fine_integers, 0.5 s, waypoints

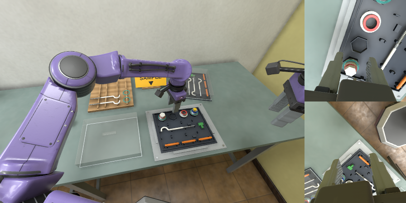R 440 -299 1109, 0 0 -100, -98 20 0, 50. L 553 8 940, 1 0 -100, -83 -55 -1, 43. Base. Camera 127 17 1433, 65 15 -74, 22 -98 0
44033,-29945,110940,19875,-24307,-17,4984,55309,847,93954,-27653,14853,-163,4264,0,0,0

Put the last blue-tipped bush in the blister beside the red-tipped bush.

44051,-29913,110951,19872,-24305,1,4984,48795,21702,94161,-26164,17336,58,4265,-4,0,-1
